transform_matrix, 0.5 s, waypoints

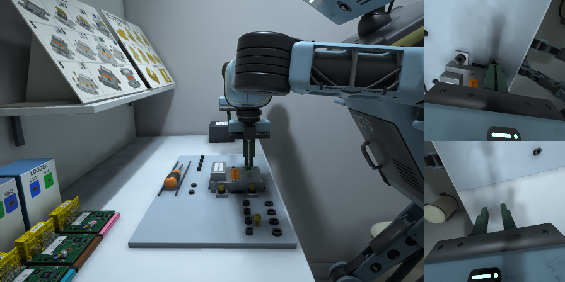R 451 -312 94, 1 0 -100, 100 2 1, 28. L 414 -68 48, 1 0 -100, -100 -1 -1, 2. Base. Camera 451 759 308, 8 -97 -23, -100 -7 -4
right matrix: -0.017 1.000 0.012 0.451 1.000 0.017 -0.002 -0.312 -0.002 0.012 -1.000 0.094; gripper: 0.028
left matrix: 0.008 -1.000 0.009 0.414 -1.000 -0.008 -0.002 -0.068 0.002 -0.009 -1.000 0.048; gripper: 0.002
base: 0.000 0.000 0.000

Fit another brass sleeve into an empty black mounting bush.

right matrix: -0.017 1.000 0.002 0.453 1.000 0.017 0.006 -0.313 0.006 0.003 -1.000 0.094
left matrix: 0.006 -1.000 0.005 0.414 -1.000 -0.006 0.002 -0.060 -0.002 -0.005 -1.000 0.061; gripper: 0.026
